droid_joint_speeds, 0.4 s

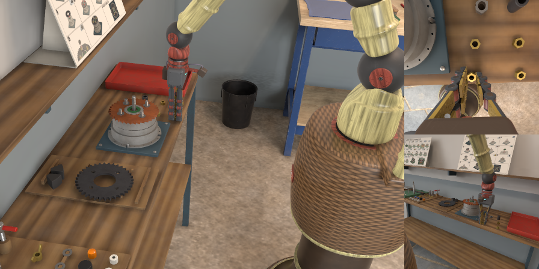R joints 18 26 36 82 2 36 -19, 582 -151 22, 1 0 -100, -1 -100 0, 16. Torso joints 247. Base. Camera 373 1166 800, 7 -84 -54, -99 -12 6

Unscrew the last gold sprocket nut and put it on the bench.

[0.00, 0.00, 0.00, 0.00, 0.00, 0.00, 0.00, 0.79, 0.000, 0.000, 0.000, 0.000]
